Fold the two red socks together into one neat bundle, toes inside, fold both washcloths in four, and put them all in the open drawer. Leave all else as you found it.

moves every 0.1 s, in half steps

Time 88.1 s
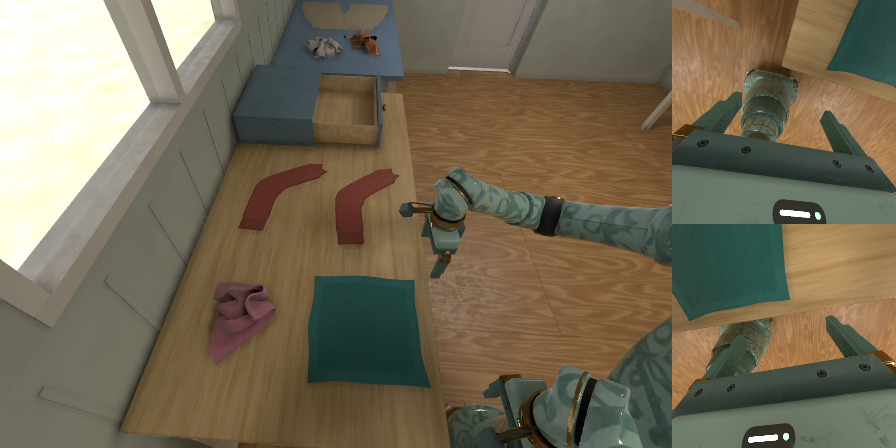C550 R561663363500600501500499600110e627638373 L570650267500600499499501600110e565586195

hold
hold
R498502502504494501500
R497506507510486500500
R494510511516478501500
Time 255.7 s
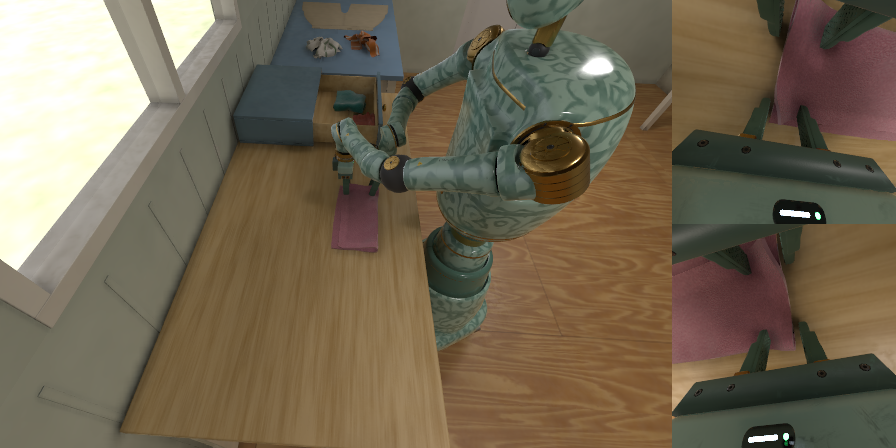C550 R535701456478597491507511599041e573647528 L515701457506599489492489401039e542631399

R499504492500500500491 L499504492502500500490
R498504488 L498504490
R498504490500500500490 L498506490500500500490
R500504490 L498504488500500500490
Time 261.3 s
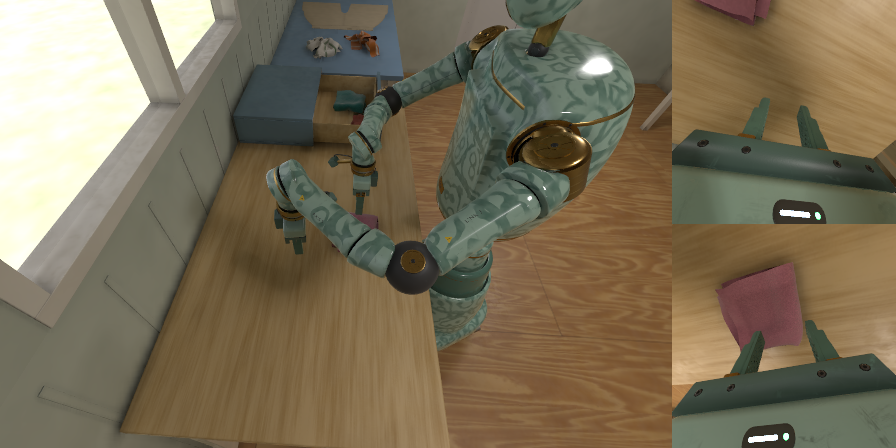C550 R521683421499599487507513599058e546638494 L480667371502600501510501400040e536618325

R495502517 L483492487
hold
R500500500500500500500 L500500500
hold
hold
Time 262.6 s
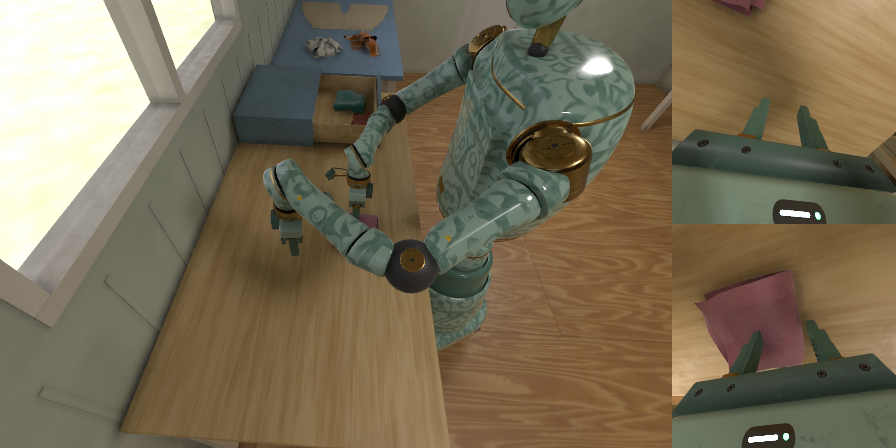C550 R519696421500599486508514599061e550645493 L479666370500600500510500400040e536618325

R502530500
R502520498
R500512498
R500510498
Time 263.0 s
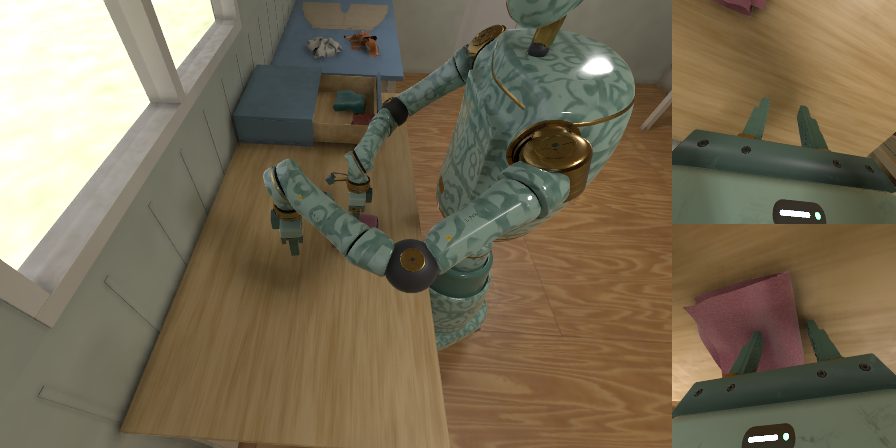C550 R519701421499599486508514599061e552647492 L479666370500600500510500400040e536618325

hold
hold
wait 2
R502504500502500500490
R501504496
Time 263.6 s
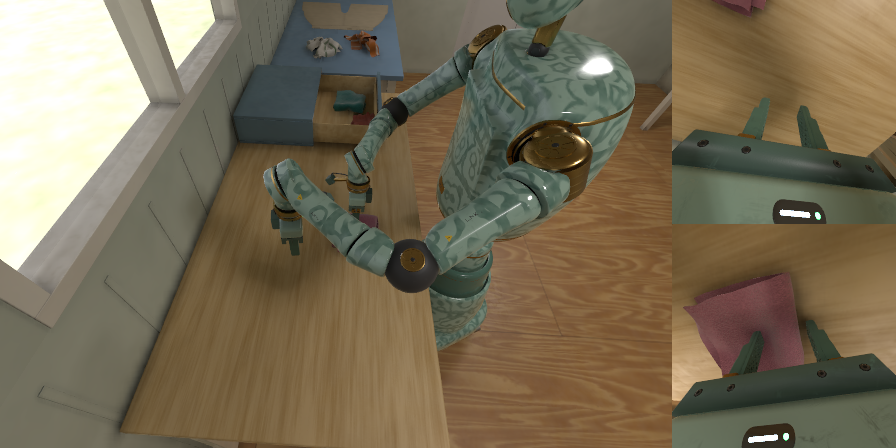C550 R519701420499599485507515599051e552647492 L479666370500600500510500400040e536618325

R499506494502502502490
R499506492
R499506492502500500490
R500504490
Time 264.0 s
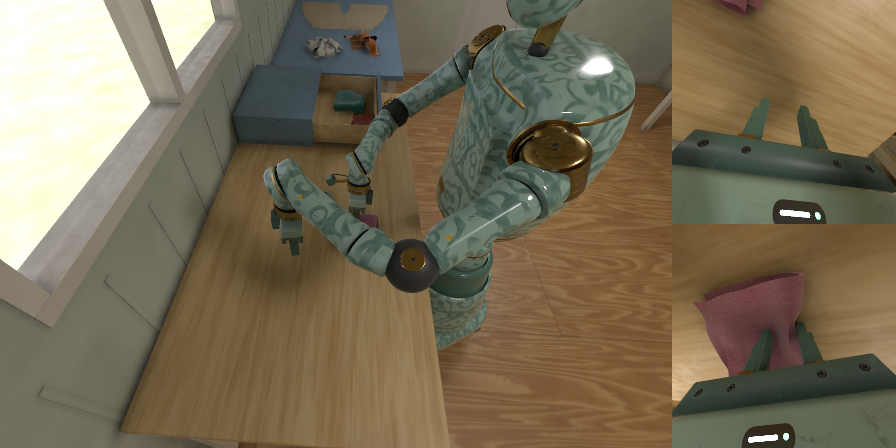C550 R519700418499599485508515599033e552647491 L479666370500600500510500400040e536618325

R500506490502500500490
R500504490502500500500
R498504490502500500490
R500506488
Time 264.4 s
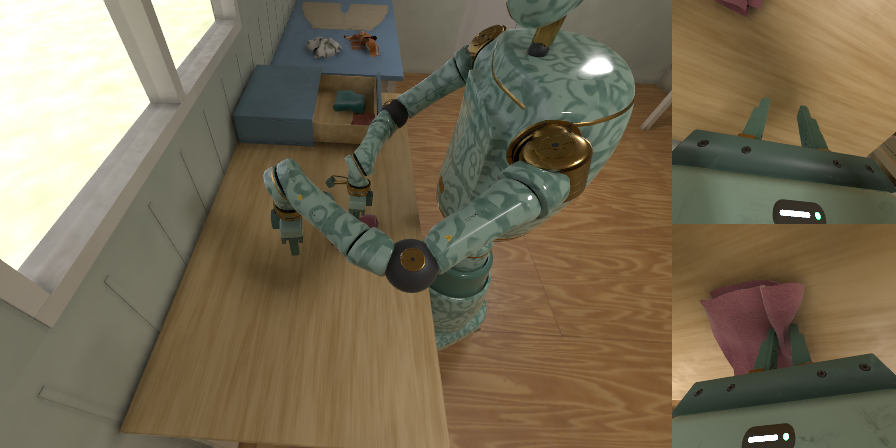C550 R519700416499599486508515599017e551646489 L479666370500600500510500400040e536618325

R500504490502500500491
R500504488
R500504488500500500494
R499504494500500500494
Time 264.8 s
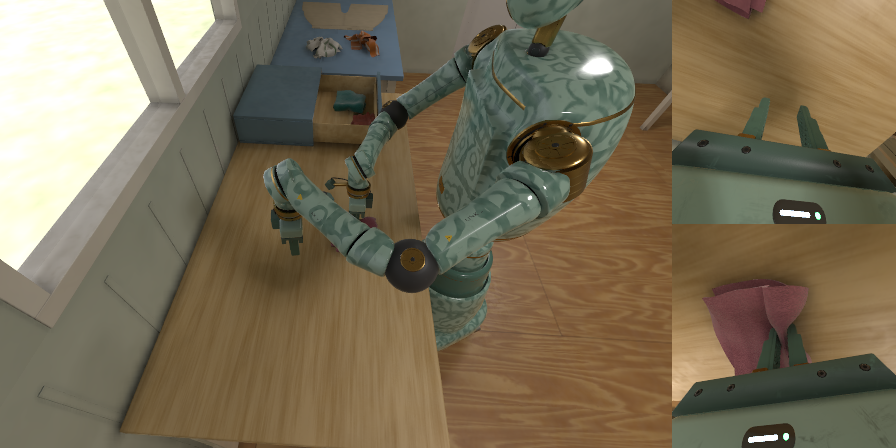C550 R519700414499599486507514599011e551646486 L479666370500600500510500400040e536618325

R500504498500500500494
R500504500500500498494
R500504500500500498495
hold
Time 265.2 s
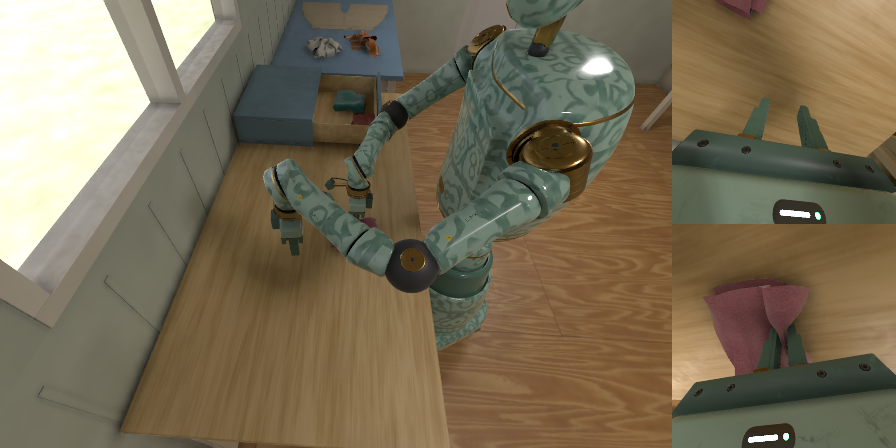C550 R519699414499599486507514599011e551646486 L479666370500600500510500400040e536618325

hold
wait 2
R499494496
R499480492
R500460486
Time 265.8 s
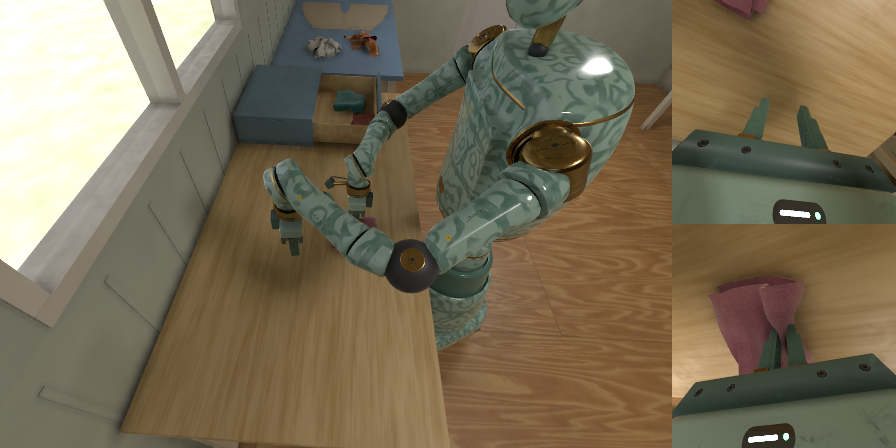C550 R518696413499599486507514599010e550645486 L479666370500600500510500400040e536618325

R498442480502500500500
R498426480506500501500
R500418486510500500500
R499414496514500498500
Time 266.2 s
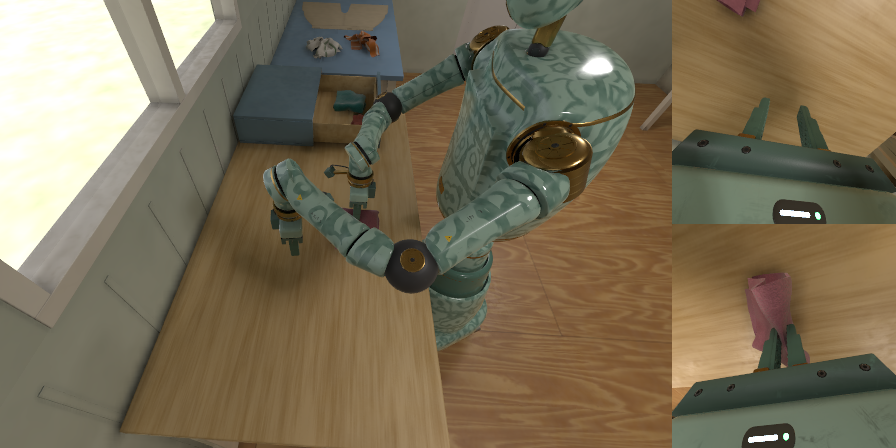C550 R518680409499600491508509599010e544637482 L479666370500600500510500400040e536618325

R498412511518500497500
R495420531516500499500
R491432552510500498500
R489442573e486458559
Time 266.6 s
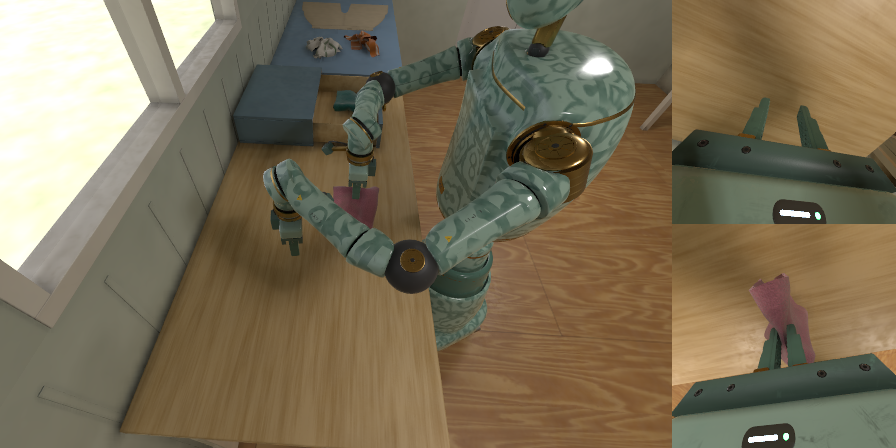C550 R517664417499600499508501600010e536622484 L479666370500600500510500400040e536618325

R486448584e495466572
R487452588502500500500e499464575
R487454590e503464577
R484460592e511470575
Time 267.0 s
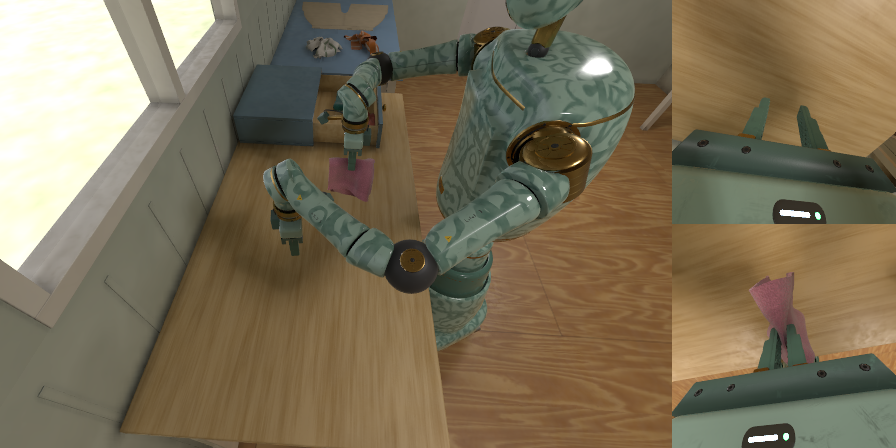C550 R514653435499600499508501600010e536615500 L479666370500600500510500400040e536618325

R480466595e517474572
R480474595e523480571
R481478597e526486568
R479480597e530488564
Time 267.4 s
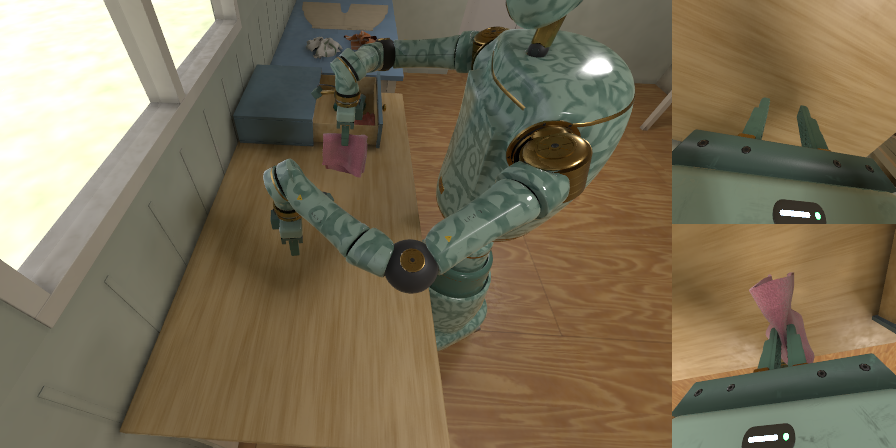C550 R510648453500600499508501600010e540611516 L479666370500600500510500400040e536618325

R478480595e531488560
R478480595e532486553
R478480595e531488549
R480480593e530488543
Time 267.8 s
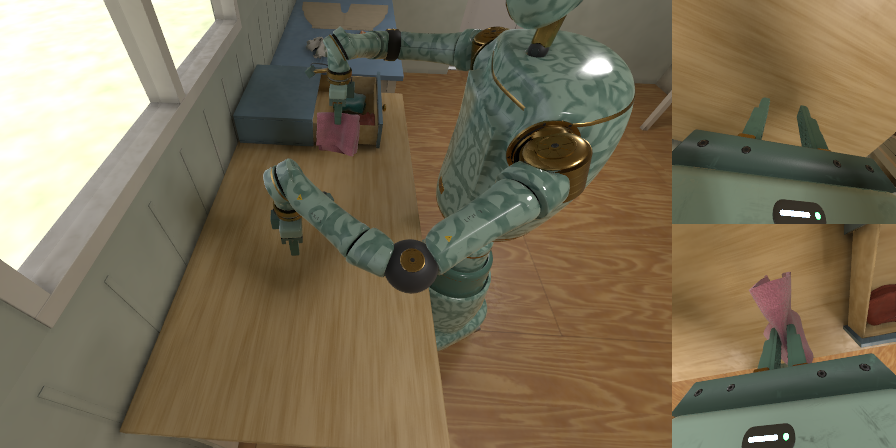C550 R504643476500600499508501600010e547609529 L479666370500600500510500400040e536618325

R482484584e527490536
R487486563e518492523
R491492540
R495496519
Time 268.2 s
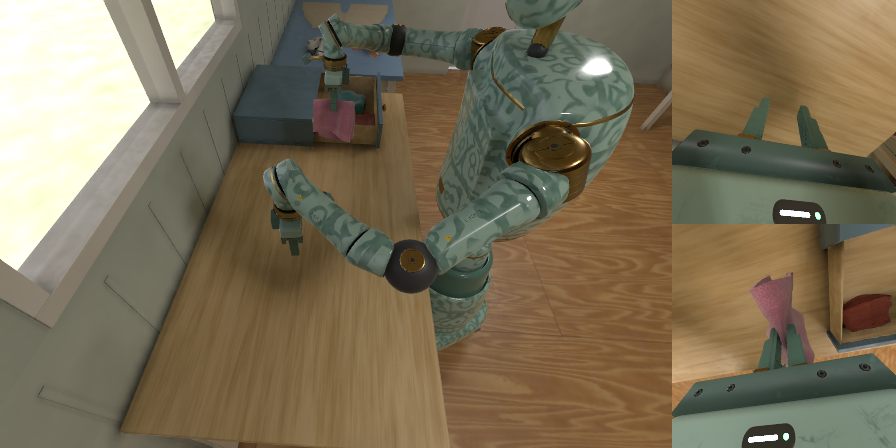C550 R501640488500600499508501600010e552608535 L479666370500600500510500400040e536618325

R499498506
R500498502502500500500
hold
R500500500502500500500
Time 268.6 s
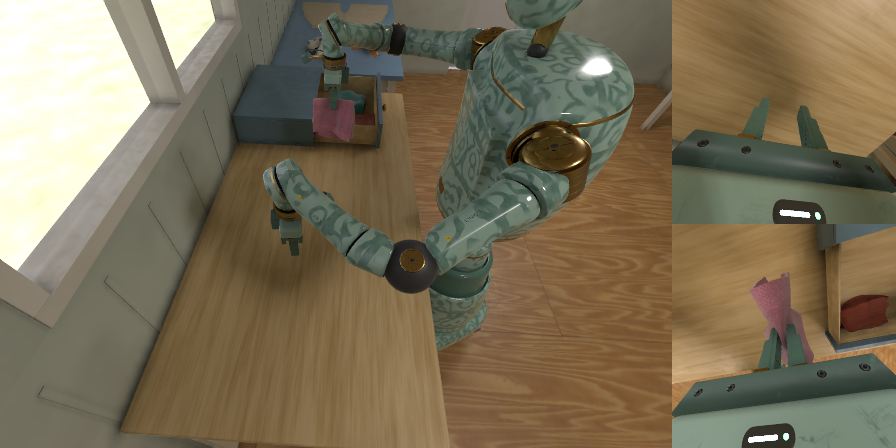C550 R501640489500600500508500600010e552607535 L479666370500600500510500400040e536618325

hold
hold
hold
hold
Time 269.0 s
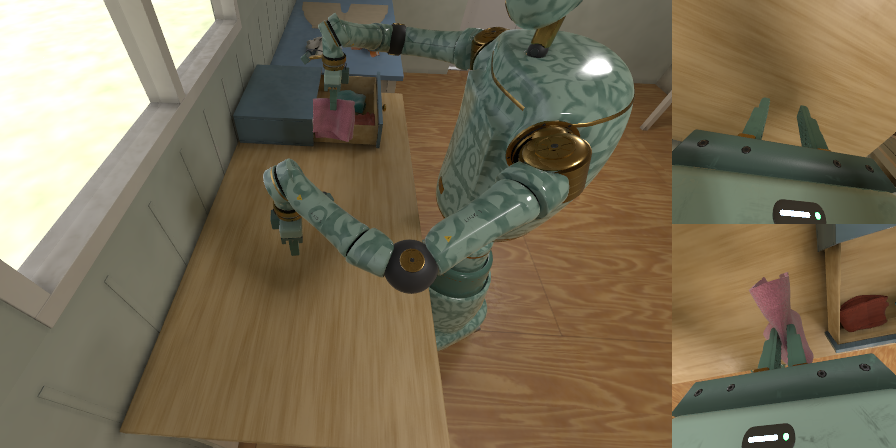C550 R501640489500600500508500600010e552607535 L479666370500600500510500400040e536618325

hold
B500496500
B500486500
B500474500
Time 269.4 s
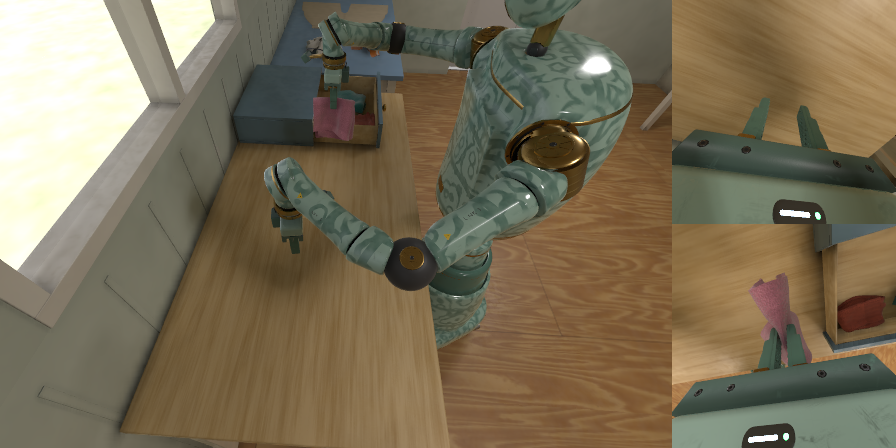C550 R501640492500600501508499600010e552607537 L479666373501600501510501400040e536618328

B500463499
B500455499
B500450499
R502500500 B500447499
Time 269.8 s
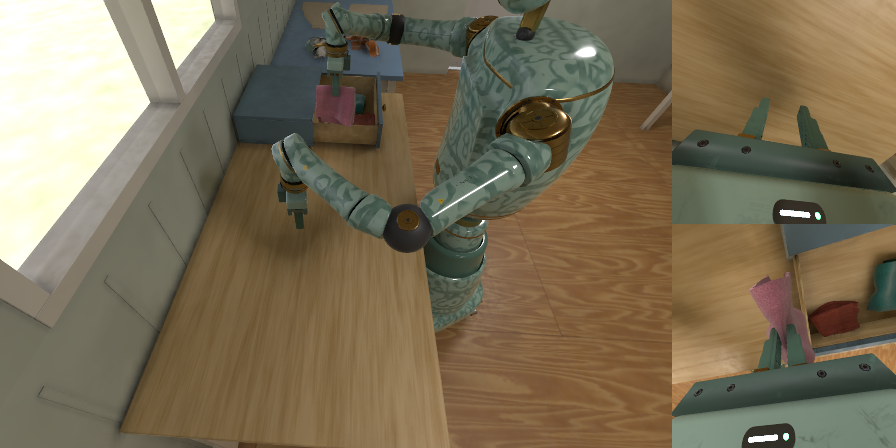C550 R503640513500600500508500600010e553607556 L480666394500600500509500400040e537618346

B500447499
B501450499
B501457499
B500466499
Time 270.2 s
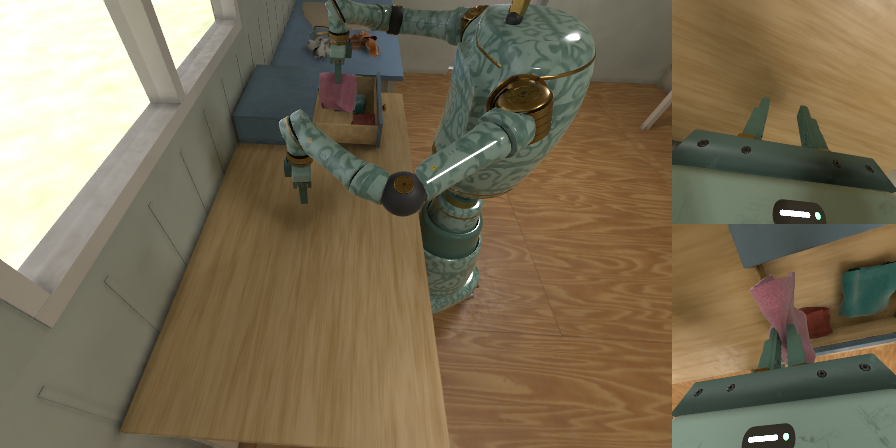C550 R504641534500600500509500600010e555607577 L482666416500600500509500400040e538618368

B500477500
B500489500
hold
hold
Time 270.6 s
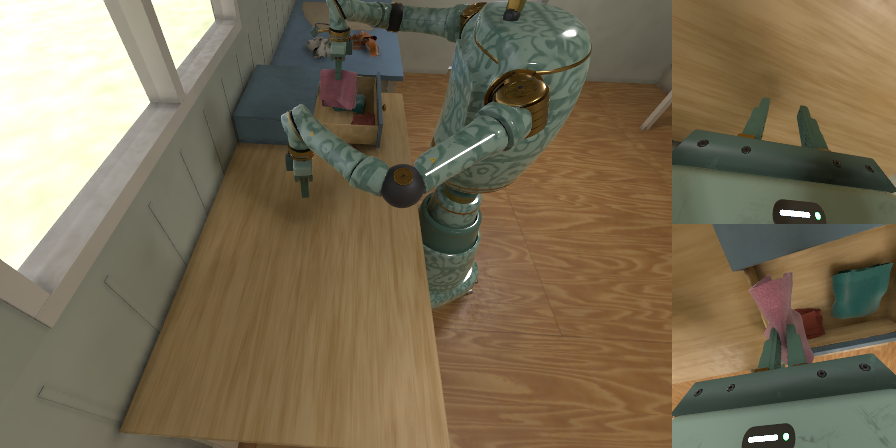C550 R505640538500600500509500600010e556607584 L482666419500600500509500400040e539618374

hold
hold
hold
hold
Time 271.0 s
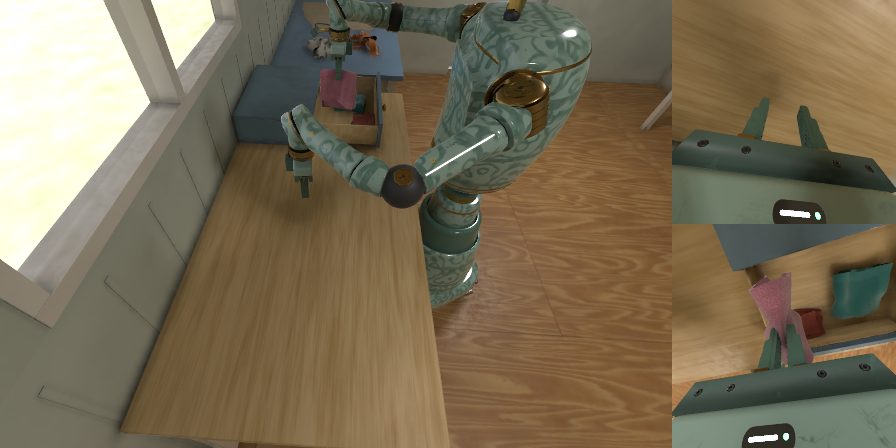C550 R505640538500600500509500600010e556607583 L482666420500600500509500400040e538618374

hold
hold
hold
hold
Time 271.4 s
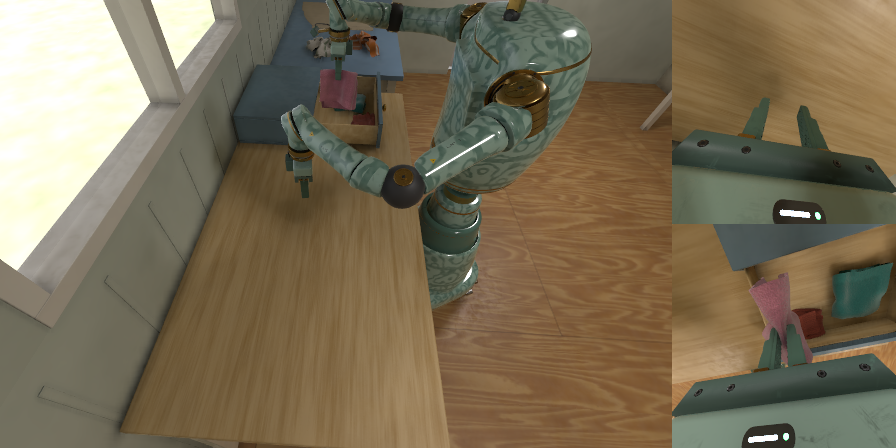C550 R505640538500600500509500600010e556607583 L482666419500600500509500400040e539618374

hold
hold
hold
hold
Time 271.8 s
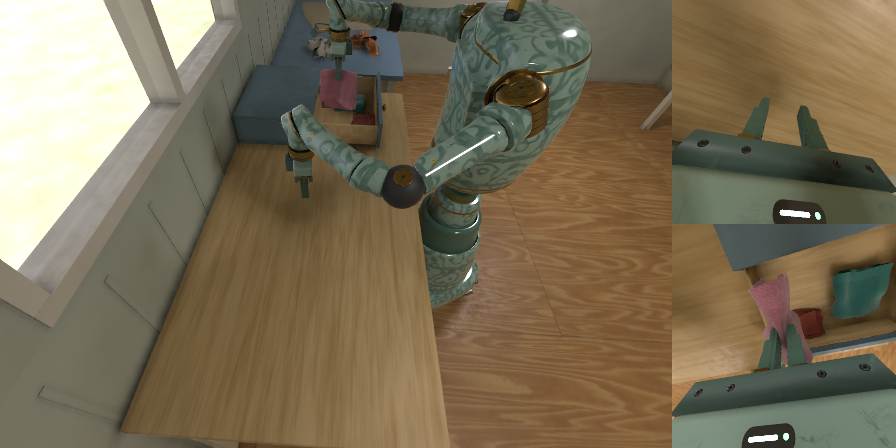C550 R505640538500600500509500600010e556607583 L482666419500600500509500400040e539618374

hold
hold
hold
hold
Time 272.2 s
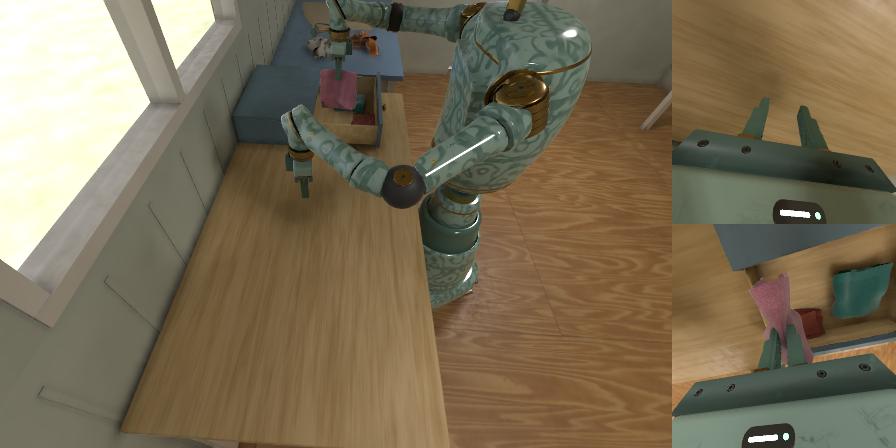C550 R505640538500600500509500600010e556607583 L482666419500600500509500400040e539618374

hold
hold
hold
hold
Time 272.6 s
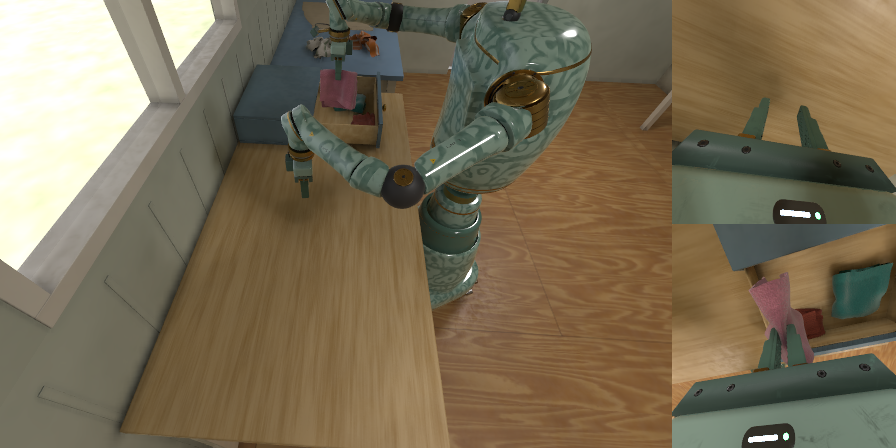C550 R505640538500600500509500600010e556607583 L482666419500600500509500400040e539618374

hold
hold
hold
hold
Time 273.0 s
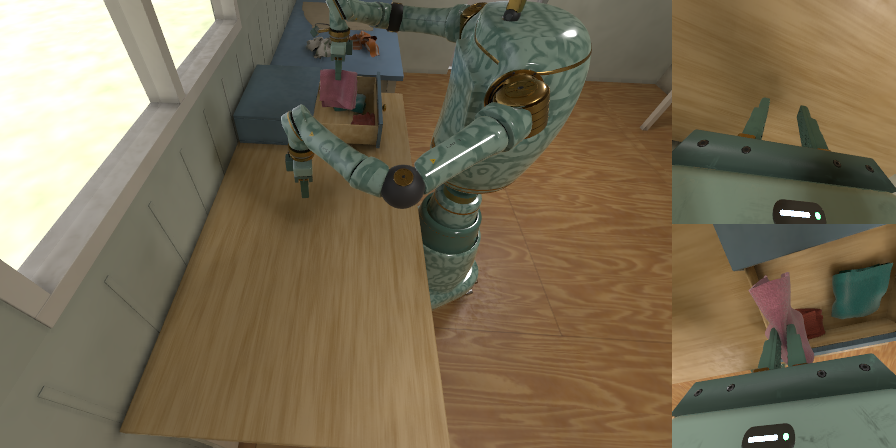C550 R505640538500600500509500600010e556607583 L482666419500600500509500400040e539618374

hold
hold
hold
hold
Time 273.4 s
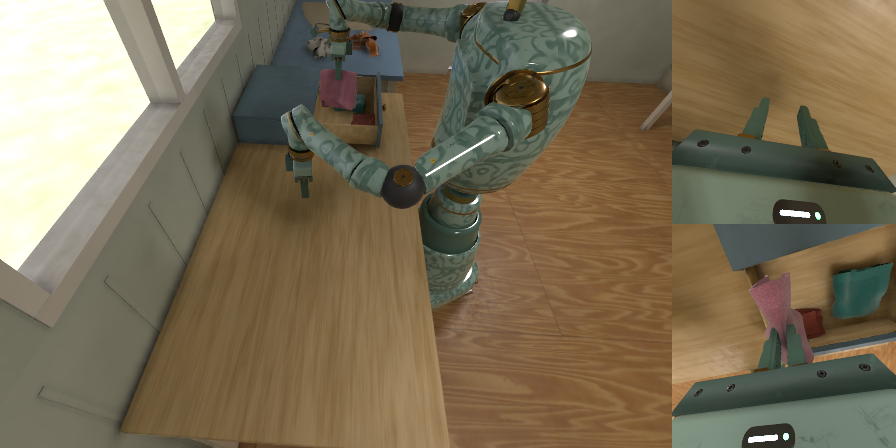C550 R505640538500600500509500600010e556607583 L482666419500600500509500400040e539618374

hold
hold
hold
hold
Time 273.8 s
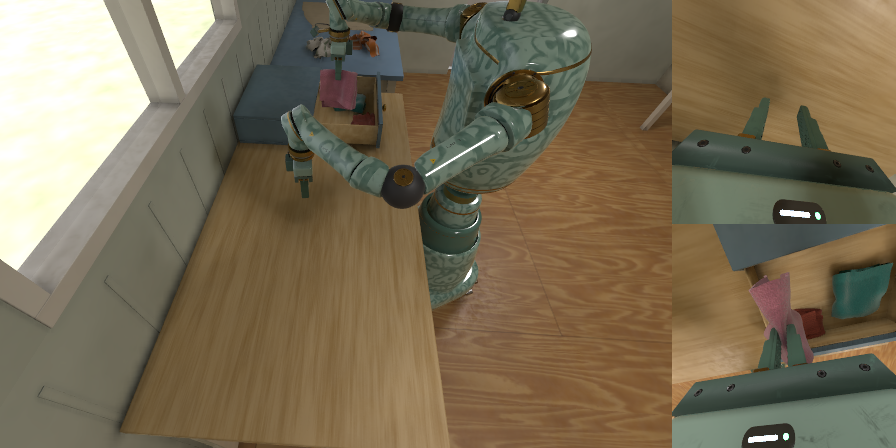C550 R505640538500600500509500600010e556607583 L482666419500600500509500400040e539618374

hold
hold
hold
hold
